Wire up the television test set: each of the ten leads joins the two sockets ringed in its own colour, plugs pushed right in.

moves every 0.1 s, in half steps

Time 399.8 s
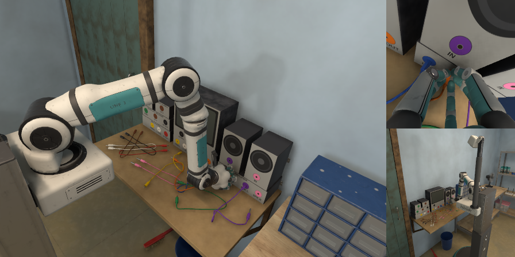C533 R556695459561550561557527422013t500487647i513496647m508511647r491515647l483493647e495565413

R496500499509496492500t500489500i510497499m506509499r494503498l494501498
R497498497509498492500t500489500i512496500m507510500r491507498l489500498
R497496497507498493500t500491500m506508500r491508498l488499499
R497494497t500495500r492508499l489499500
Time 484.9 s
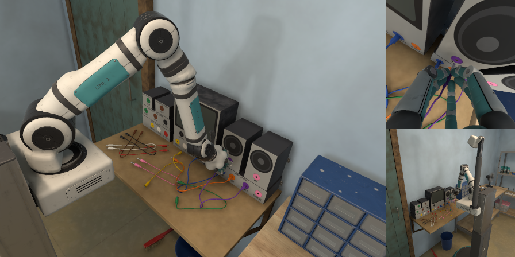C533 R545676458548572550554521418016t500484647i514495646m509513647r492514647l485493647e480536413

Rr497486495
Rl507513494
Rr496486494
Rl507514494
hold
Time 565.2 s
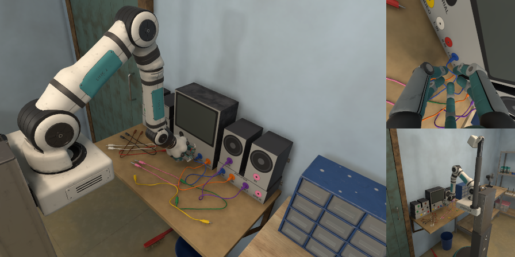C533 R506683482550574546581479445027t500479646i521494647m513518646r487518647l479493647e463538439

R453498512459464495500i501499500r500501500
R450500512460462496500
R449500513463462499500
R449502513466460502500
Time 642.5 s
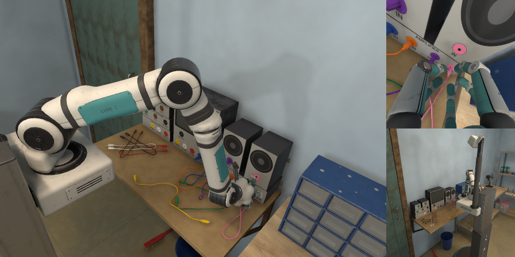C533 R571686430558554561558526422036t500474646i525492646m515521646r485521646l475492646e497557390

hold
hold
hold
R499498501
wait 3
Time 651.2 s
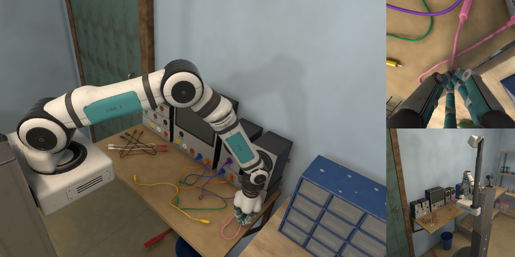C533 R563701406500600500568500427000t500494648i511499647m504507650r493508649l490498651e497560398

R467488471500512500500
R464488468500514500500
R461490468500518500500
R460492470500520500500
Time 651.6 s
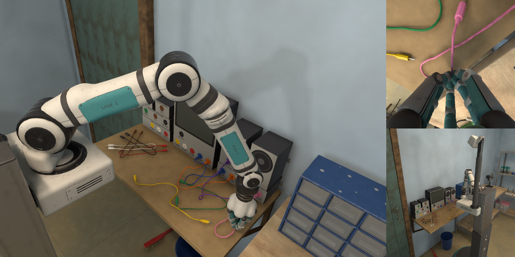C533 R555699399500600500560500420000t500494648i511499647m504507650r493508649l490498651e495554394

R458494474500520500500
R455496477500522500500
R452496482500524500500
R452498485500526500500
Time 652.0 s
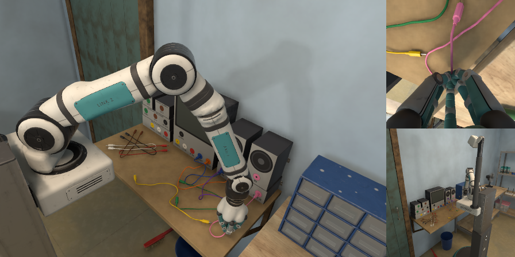C533 R546698394500600500545500411000t500494648i511499647m504507650r493508649l490498651e493548391

R452500488500526500500
R451506489499524501500
R455512493499522501500
R459520498500520500500
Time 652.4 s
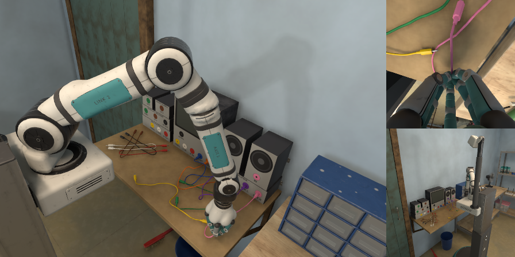C533 R536700392500600500528500404000t500494648i511499647m504507650r493508649l490498651e491546390

R472524499501516499500
R484524498500510500500
R493516498500504500500
R497506500500502500500
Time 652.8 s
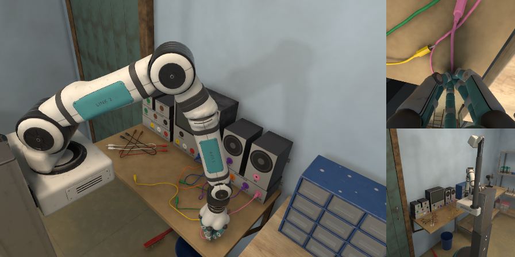C533 R532705392500600500519500402000t500494648i511499647m504507650r493508649l490498651e493548390

hold
hold
hold
hold
hold
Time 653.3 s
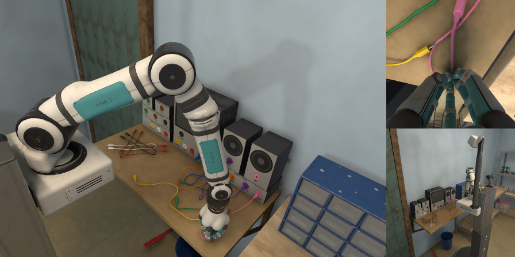C533 R532705392500600500519500402000t500494648i511499647m504507650r493508649l490498651e493548390

R499496499
R497490500
R496478499
R496468499500502500500
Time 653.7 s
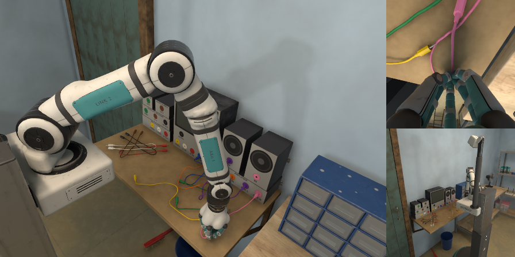C533 R532703392500600500519500402000t500494648i511499647m504507650r493508649l490498651e492547390

R494458497500508500500
R494454497500512500500
R496460496500518500500
R494468494500526500500
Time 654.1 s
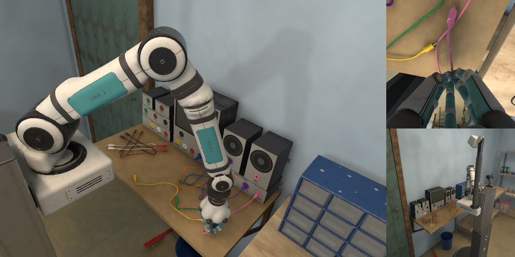C533 R531694391500600500510500400000t500494648i511499647m504507650r493508649l490498651e487540390

R493476496500532500500
R493482496500534500500
R494490497500536500500
R494498497500538500500
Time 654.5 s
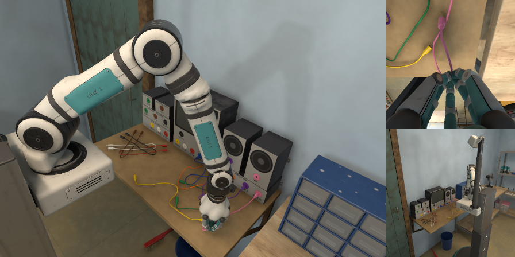C533 R531690390500600500484500401000t500494648i511499647m504507650r493507649l490498651e485536389

R493508496500536500500
R493516496500534500500
R494526497500528500500
R496534496500518500500
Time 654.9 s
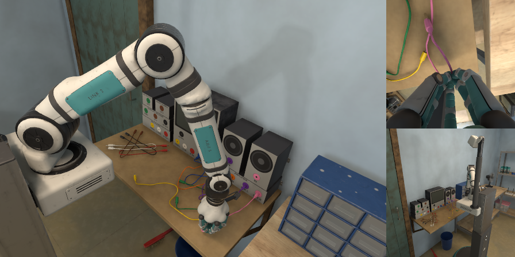C533 R530694390500600500459500409000t500494647i511499647m504506650r493507649l490498651e487539389

R496540499500510500500
R497542500
R497536500
R499526499500496497500
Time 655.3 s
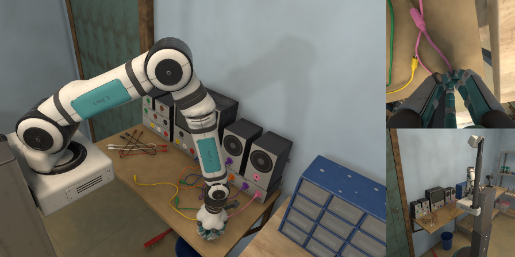C533 R529703390499600500455500411000t500494647i511499647m504506650r493507649l490498651e491546389

R497514497
R496506499500496500500
hold
hold
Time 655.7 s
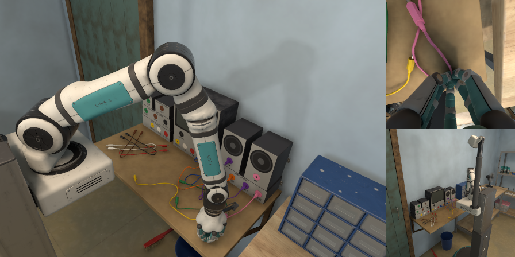C533 R529706389500600500458500409000t500494647i511499647m504506650r493507649l490498651e493548389

hold
hold
hold
R497494500
R500488500500498500500
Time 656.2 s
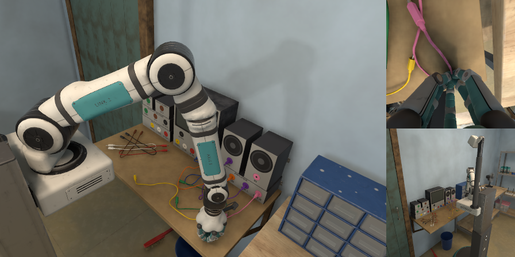C533 R529705390500600500458500409000t500494647i511499647m504506650r493507649l490498651e492548389

R501476501500494500500
R503462503500492500500
R506450506501488499500
R507444507500486500500
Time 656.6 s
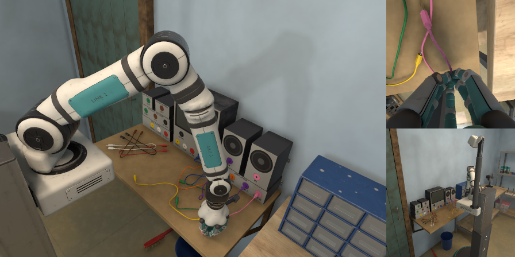C533 R531696391500600500465500406000t500494647i511499647m504506650r493507649l490498651e489542389

R510444510500486500500
R513446510500486500500
R515446507500486500500
R518446507500486500500
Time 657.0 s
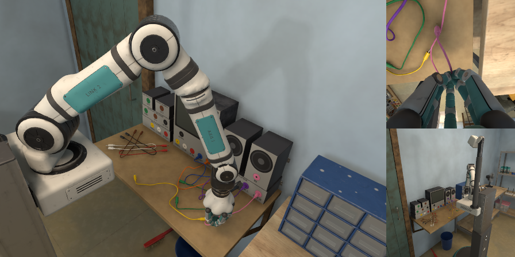C533 R534685393500600500475500403000t500494647i511499647m504506650r493507649l490498651e483535390

R521448505500484500500
R524454502500484500500
R526464498500488500500
R521474496500492500500
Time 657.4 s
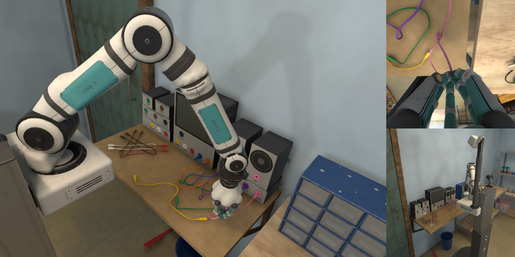C533 R540676393500600500485500401000t500494647i511499647m504506650r493507649l490498651e480531390

R514484495500494500500
R504492496
hold
hold
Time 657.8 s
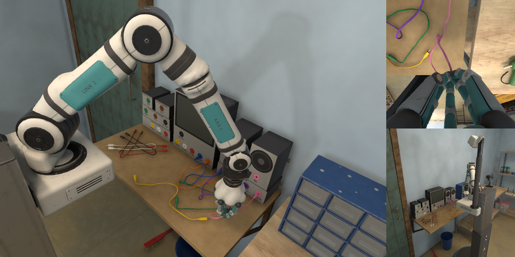C533 R541674393500600500488500401000t500494647i511499647m504506650r493507649l490498651e480530390

hold
hold
hold
R499494501
R500490503
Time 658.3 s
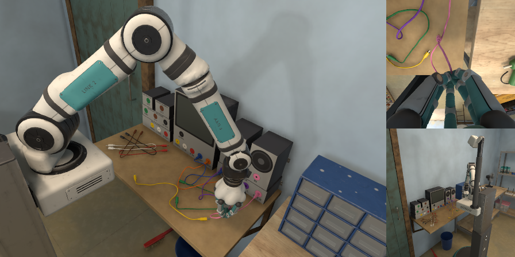C533 R542674393500600500487500401000t500494647i511499647m504506650r493507649l490498651e480530390

R503480509
R508468514
R514460520
R517456523
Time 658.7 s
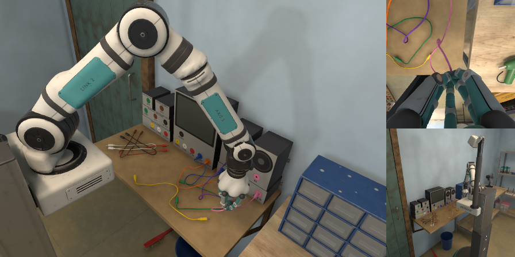C533 R544667397500600500487500401000t500494647i511499647m504506650r493507649l490498651e477528392

R521458519500506500500
R525462515500512500500
R525472503501520501500
R521484491503526500500
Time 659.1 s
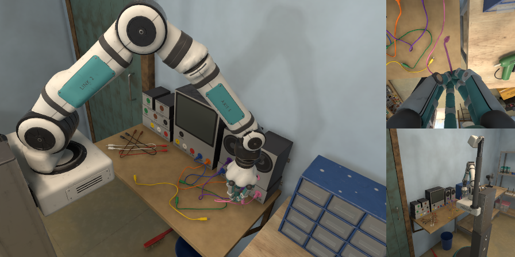C533 R550660399500600500476500403000t500494647i511499647m504506650r493507649l490498651e476527393

R516496482501524499500
R507502482500518500500
R503502489500512500500
R500500494
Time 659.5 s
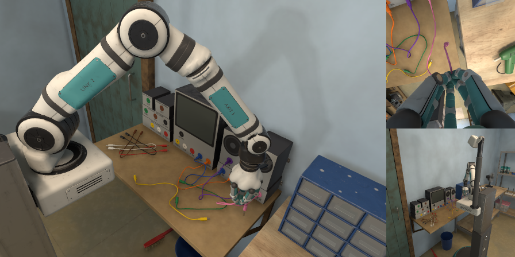C533 R552661396500600500464500407000t500494647i511499647m504506650r493507649l490498651e478528391

hold
R497498497499500499500
hold
R497498500
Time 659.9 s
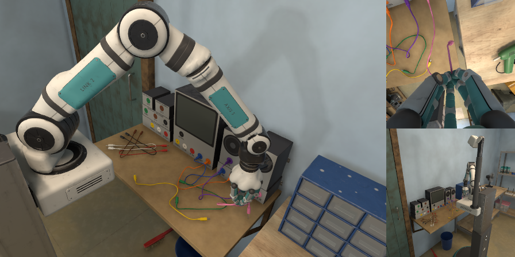C533 R552661395500600500464500407000t500494647i511499647m504506650r493507649l490498651e478528391

hold
hold
hold
hold
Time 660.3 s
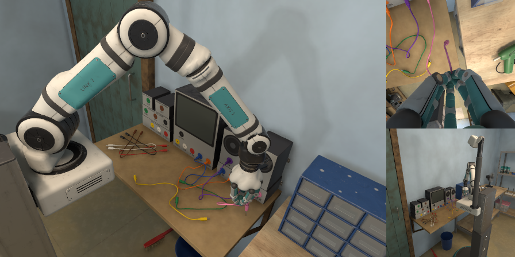C533 R552661396500600500464500407000t500494647i511499647m504506650r493507649l490498651e478528391

hold
hold
hold
hold
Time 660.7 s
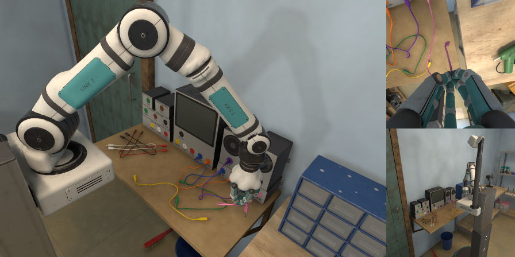C533 R552661396500600500464500407000t500494647i511499647m504506650r493507649l490498651e478528391

hold
hold
hold
hold
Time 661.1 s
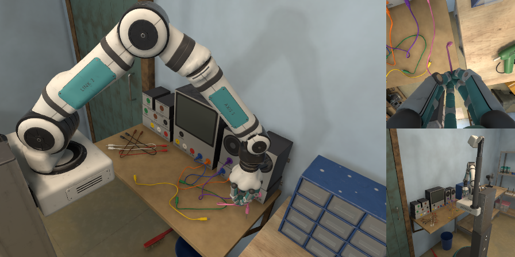C533 R552661396500600500464500407000t500494647i511499647m504506650r493507649l490498651e478528391

hold
R499500501
R499504504
R498514510
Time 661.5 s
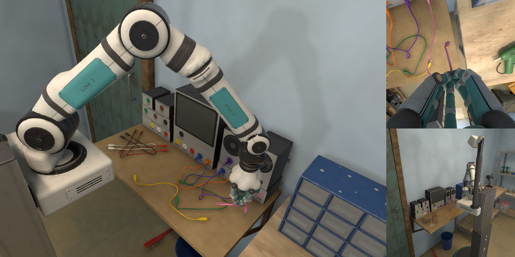C533 R552662396500600500464500407000t500494647i511499647m504506650r493507649l490498651e478529391

R498526516
R497534517
R497540517
R494542514
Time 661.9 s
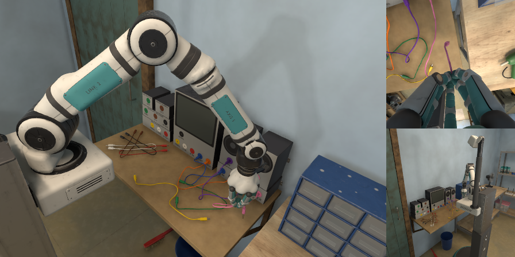C533 R552670400500600500464500407000t500494647i511499647m504506650r493507649l490498651e482533393

R493546510
R493546507
R493544504
R486540497500498500500
